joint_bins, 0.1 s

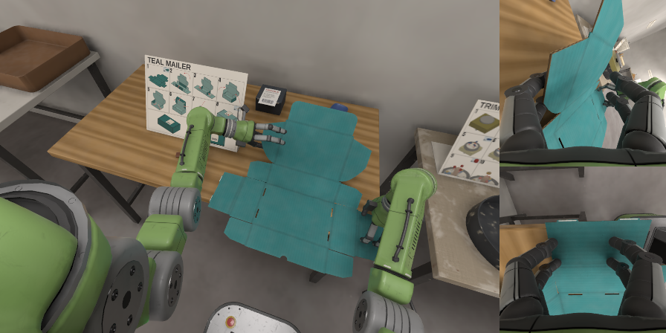R joints 7 -1 36 74 55 -141 -132, 502 -248 797, 0 0 -100, -100 0 0, 76, tips 18 -45 147, 18 47 146, -18 47 146, -18 -45 146. L joints 15 14 43 35 100 -103 95, 657 116 925, 34 -87 -37, -38 -48 79, 79, tips 18 48 147, 18 -48 147, -18 -49 146, -18 48 146. Torso joints 677. Base. Camera 101 26 1516, 57 19 -80, 31 -95 0

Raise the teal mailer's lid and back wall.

128 128 128 128 128 128 128 150 128 128 128 128 128 128 128 128 128 128 128 128 128 127 129 129 129 126 127 161 128 128 128 128 128 128 128 128 128 128 128 128 128 128 128 128
